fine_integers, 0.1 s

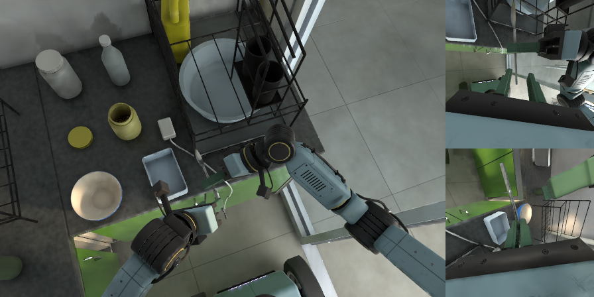R 461 100 1023, -4 80 -60, -11 60 79, 5. L 400 116 1077, 29 -56 -77, -20 -83 52, 32. Camera 287 173 1824, 29 -16 -94, -33 -94 6
46097,9953,102251,-1839,27924,13912,470,40007,11560,107655,25111,-1458,4592,3179

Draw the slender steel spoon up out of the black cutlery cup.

46174,9959,102263,149,28521,14180,0,37657,11176,107349,26450,627,3816,3179
